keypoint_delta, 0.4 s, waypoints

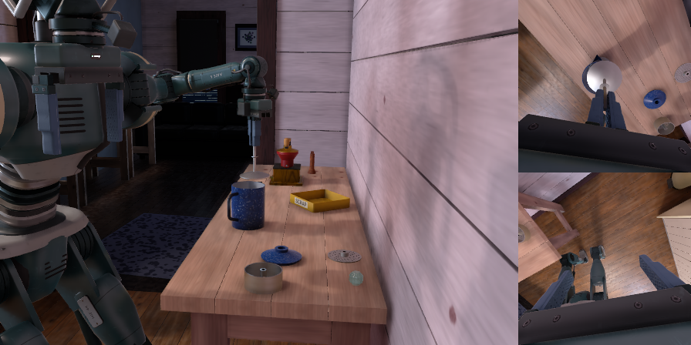R -230 95 659, 0 100 0, -37 0 -93, 110. L -11 208 1415, 1 100 0, 57 -1 -82, 6. Base. Camera 460, 0 21 98, 100 -1 0

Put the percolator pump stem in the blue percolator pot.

R500500500 L487505500494499504501499495 B500500500
